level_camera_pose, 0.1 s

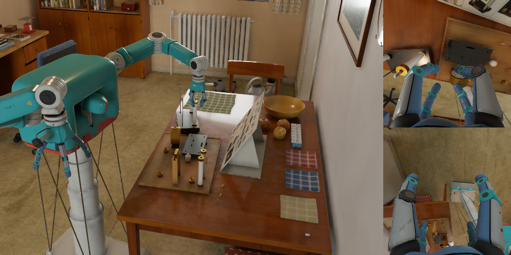R -362 639 959, -1 100 0, -45 -1 89, 126, tips 0 -73 123, 72 0 123, 0 72 123, -72 0 123. L 44 870 1847, -1 100 1, 73 1 -68, 41, tips 0 27 123, 27 0 123, 0 -28 123, -28 0 123. Base. Camera 1847, 1 48 88, 100 -2 0
R410660490499600500455499589126t500500500i500500500m500500500r500500500 L511718712499600501573501432041t500500500i500500500m500500500r500500500 B500500500

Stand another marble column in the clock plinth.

L512719696499600501570501429041
